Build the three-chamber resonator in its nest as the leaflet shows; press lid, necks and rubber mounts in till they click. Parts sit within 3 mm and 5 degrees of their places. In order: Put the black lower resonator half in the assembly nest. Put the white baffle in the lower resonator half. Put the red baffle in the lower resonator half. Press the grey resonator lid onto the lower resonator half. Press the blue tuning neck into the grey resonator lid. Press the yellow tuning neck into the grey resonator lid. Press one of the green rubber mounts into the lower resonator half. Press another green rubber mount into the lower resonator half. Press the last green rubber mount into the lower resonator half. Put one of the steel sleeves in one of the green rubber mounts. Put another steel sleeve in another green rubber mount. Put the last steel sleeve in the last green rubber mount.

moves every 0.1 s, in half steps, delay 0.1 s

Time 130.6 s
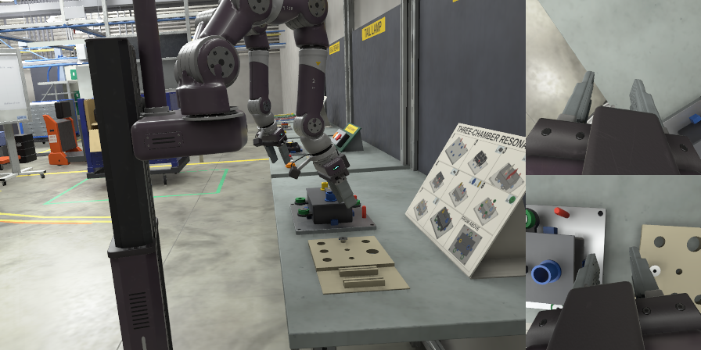C512 R549581519540591510525500403043e526460512 L513572637529590532574500433050e493450615

R466540428497488510500
R475538445496492508500
R484524469498496504500
R493508488498498502500
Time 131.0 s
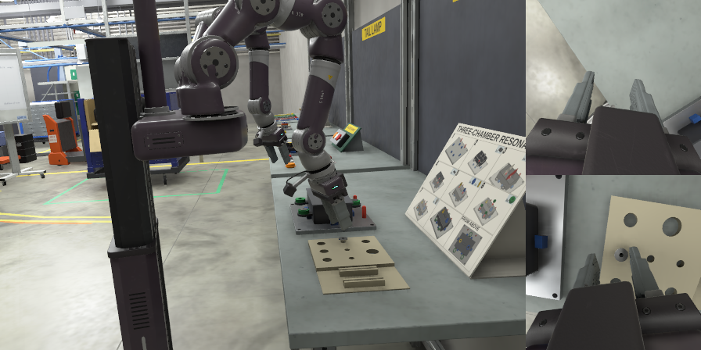C512 R542591502532594512534501406043e535469498 L513572636529590532574500433050e493450615

hold
hold
hold
Re475494489
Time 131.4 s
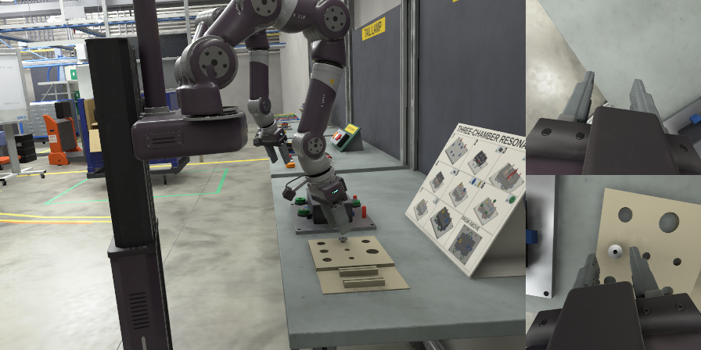C512 R542591502532594512534500406043e535469498 L513572637529590532574500433050e493450615

Re476496491 Le500500502
hold
R500504498
R510520497
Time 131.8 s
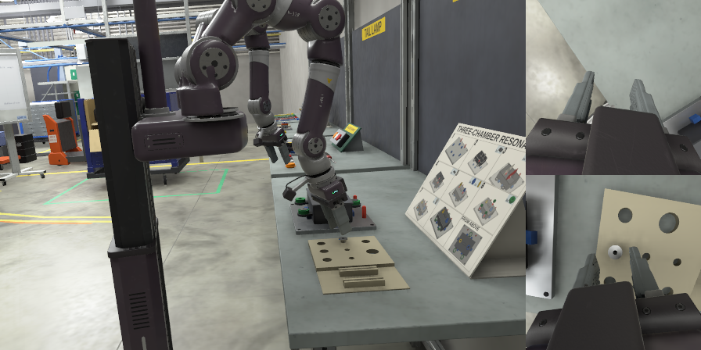C512 R542591502532594512534500406043e532469497 L513572637529590532574500433050e493450615

R514532497
R508528498
R502516500
R498506498
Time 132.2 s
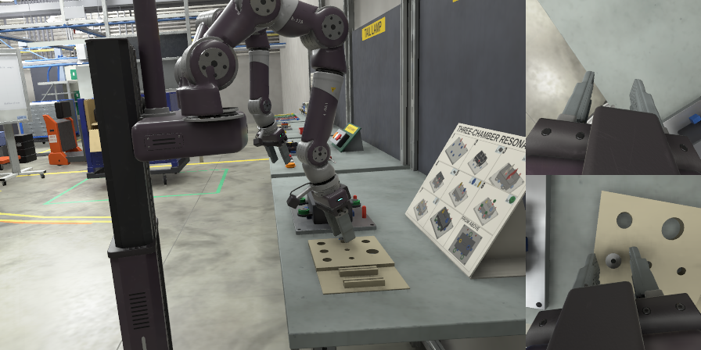C512 R545597502532594511534500406043e534474497 L513572637529590532574500433050e493450615

R500500498
hold
R500500500500500500475
hold
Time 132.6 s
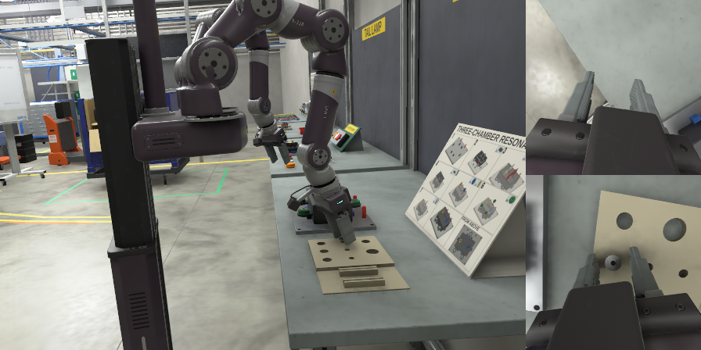C512 R545598502532594511534500406043e534475497 L512572637529590532574500433050e493450615

R498498498
hold
hold
R498498498500500500496
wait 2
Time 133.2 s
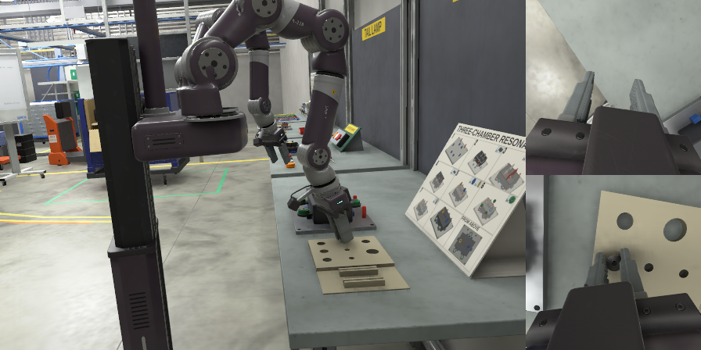C512 R545598502532594511534500406021e534475497 L513572637529590532574500433050e493450615

hold
hold
R500500500
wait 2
R498498498
hold
R498496498
R498482498
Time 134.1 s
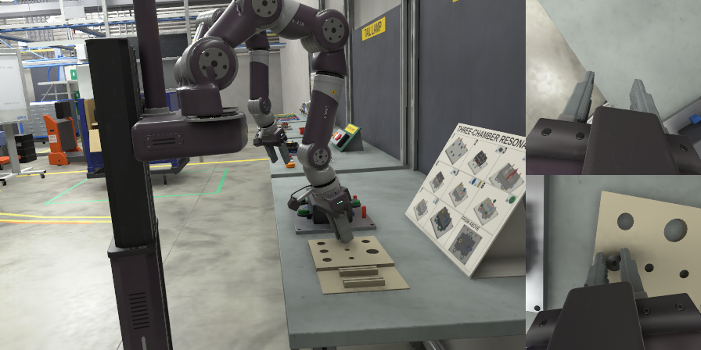C512 R545598502532594511534500406021e534475497 L513572637529590532574500433050e493450615

R498462500
R495446516500504500500
R490438539500510498500
R481440563500510500500
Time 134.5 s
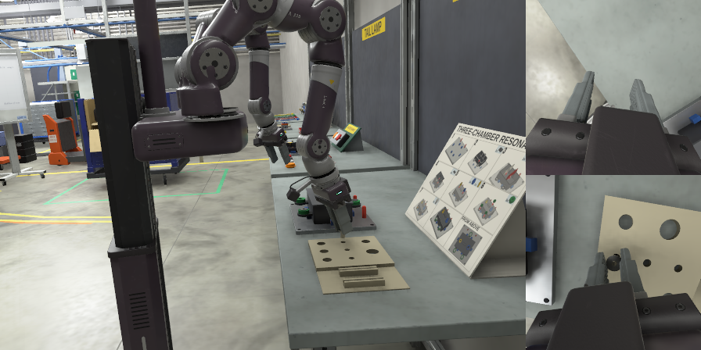C512 R544590504532594511533500406021e532468499 L513572636529590532574500433050e493450615

R476448583500506500500
R475458593500504500500
R473466598500504500500
R473472600502504500500
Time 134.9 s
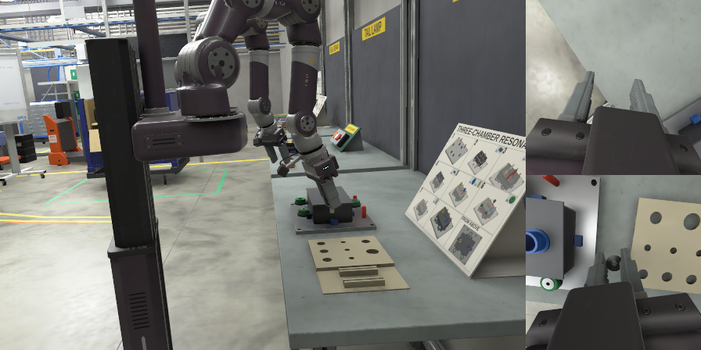C512 R540579520533594509527499404021e520456514 L513572637529590532574500433050e493450615

R473476600502506500500
R473480602500508500500
R471484604500510500500
R471492604502512500500
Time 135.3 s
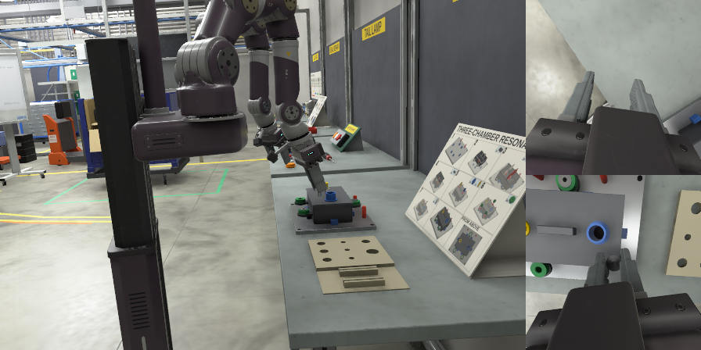C512 R534574542534594507522499403021e508452529 L513572637529590532574500433050e493450615

R471498604502514500500
R471508602502516500500
R471522596502516500500
R478538573502518500500
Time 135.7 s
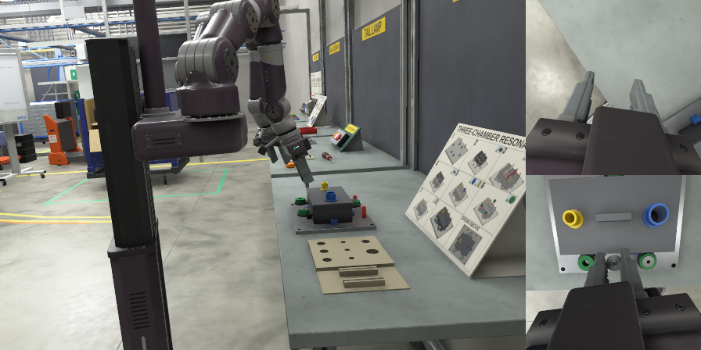C512 R527574565534594503511499401021e499454542 L513572637529590532574500433050e493450615

R484546545502518500500
R493534520502512500500
hold
hold
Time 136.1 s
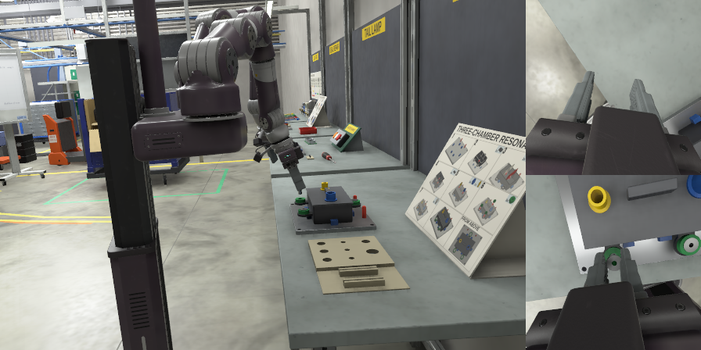C512 R523582577534594500500500400021e495465549 L513572637529590532574500433050e493450615

R498498496
R498500498500500500490
R498506498498500500500
R498512498
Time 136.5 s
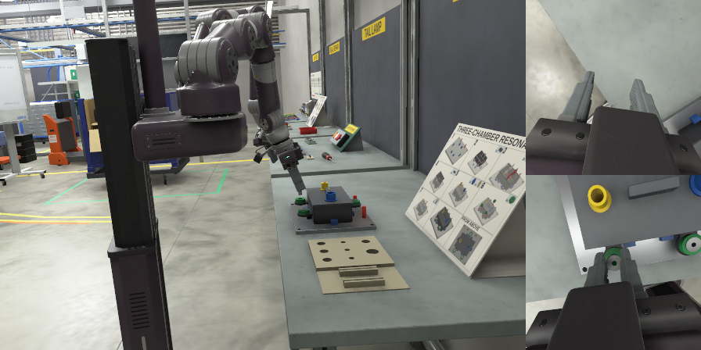C512 R523582577534594500499500400021e495465549 L513572637529590532574500433050e493450615

R498516498498500500500
R498518496
R498512496
hold
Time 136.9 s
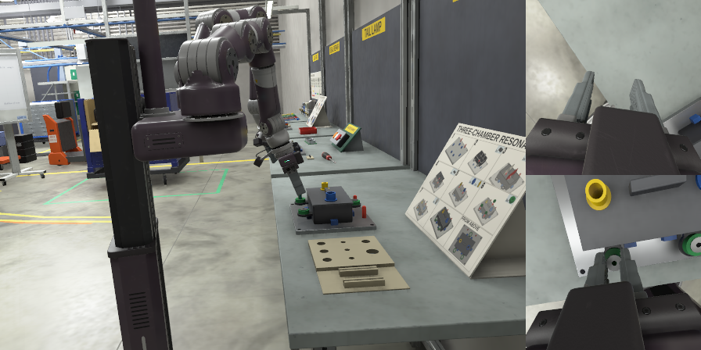C512 R523586577534594498499498400020e495469550 L513572637529590532574500433050e493450615

hold
R500498498
hold
hold
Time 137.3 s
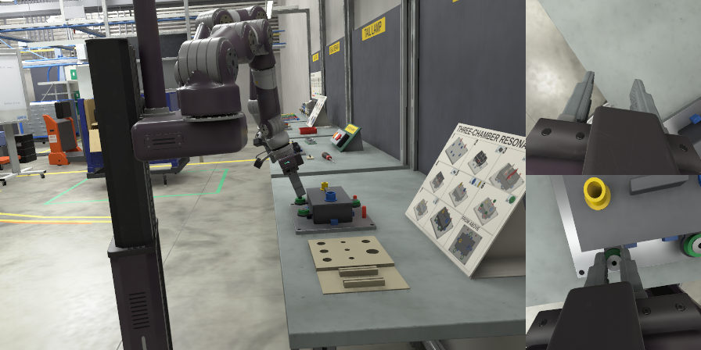C512 R523587577534594498499498400020e495469550 L513572637529590532574500433050e493450615

R498506498
R498514498500500500516
hold
R498502498
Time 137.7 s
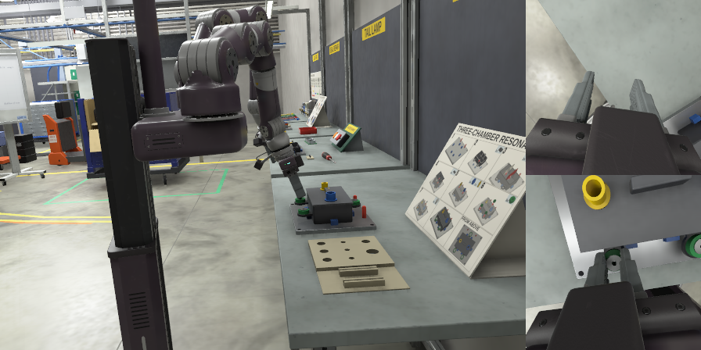C512 R523588577534594498499498400032e495471550 L513572637529590532574500433050e493450615

hold
hold
hold
R500484498
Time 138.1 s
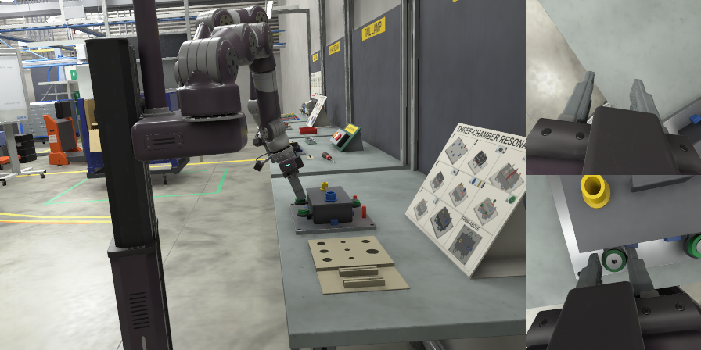C512 R523589577534594498499498400036e495471551 L513572637529590532574500433050e493450615

R500470496500498500500
R503458486502484498500
R507452474502470498500
R508450464500464496500
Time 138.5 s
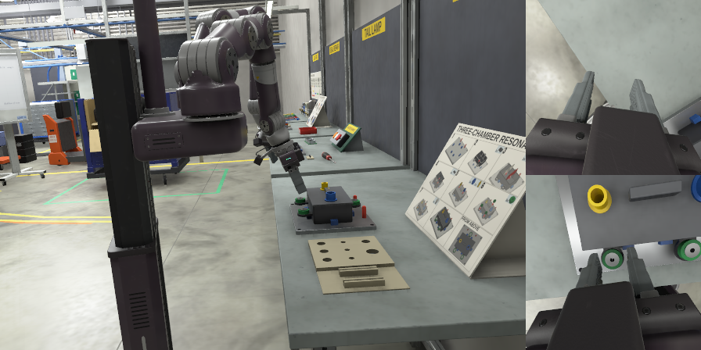C512 R524582575535594502508499400036e496466549 L513572637529590532574500433050e493450615

R510454455500462496524
R511456449502462498500
R511458445502462498500
R511462443502462496500
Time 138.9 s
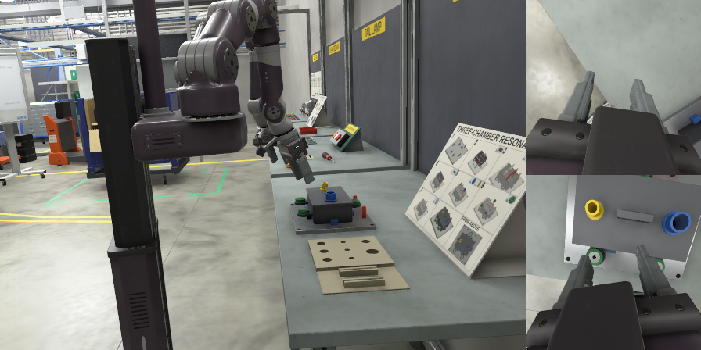C512 R527572566535593513535500406060e498454541 L513572637529590531574500433050e493450615

R511464443502462496500
R511464439502462498500
R511466437502462498500
R511476439504464498500e531476444
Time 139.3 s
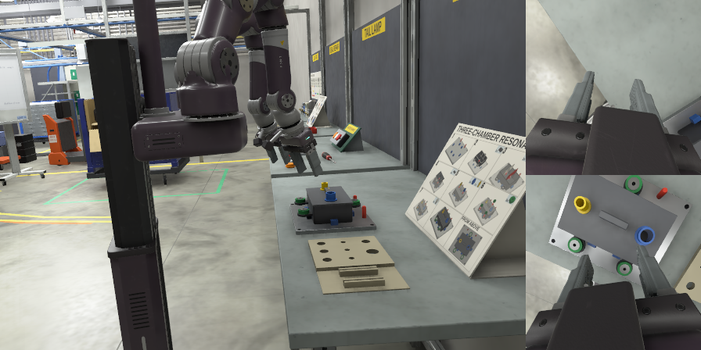C512 R530564553532592524560500420060e503445528 L513572637529590531574500433050e493450615

R509486447504470498500
R504494468502482498500
hold
hold
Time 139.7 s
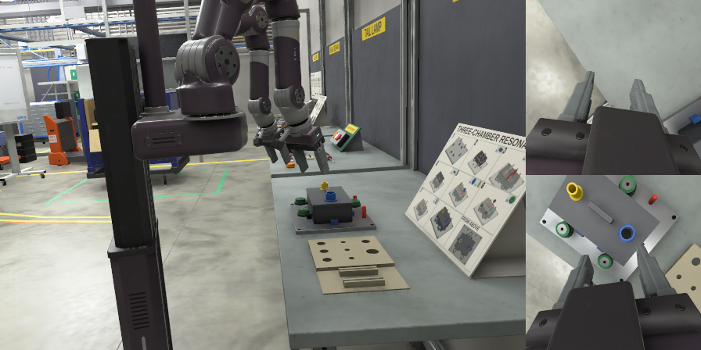C512 R532562544529591531574500433060e509441518 L513572637529590532574500433050e493450615

hold
hold
hold
hold
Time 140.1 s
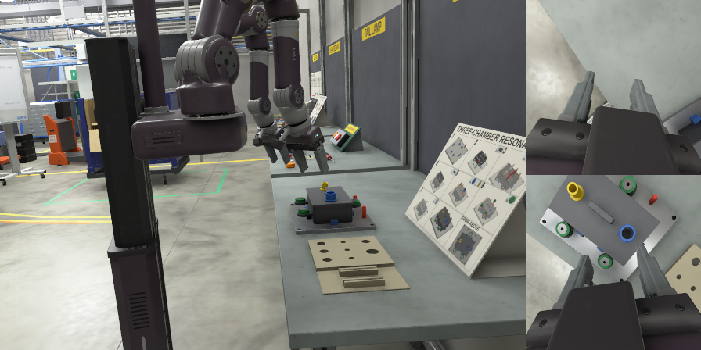C512 R532562544529591531574500432060e508441518 L513572637529590532574500433050e493450615

hold
hold
hold
hold
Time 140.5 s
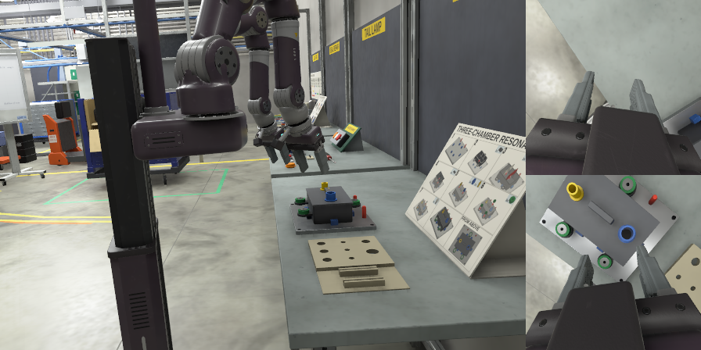C512 R532562544529591531574500432060e508441518 L513572637529590532574500433050e493450615

hold
hold
hold
hold
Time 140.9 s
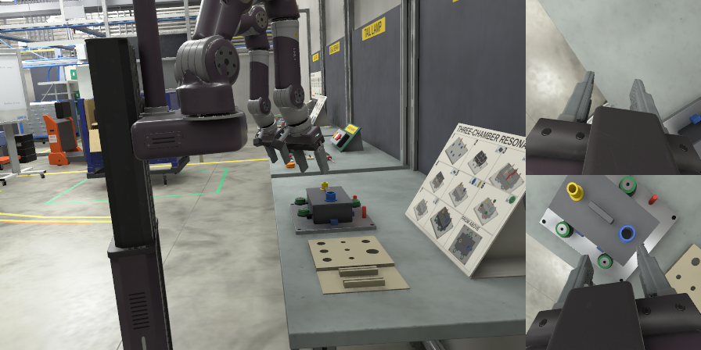C512 R532562544529591531574500432060e508441518 L513572637529590532574500433050e493450615

done
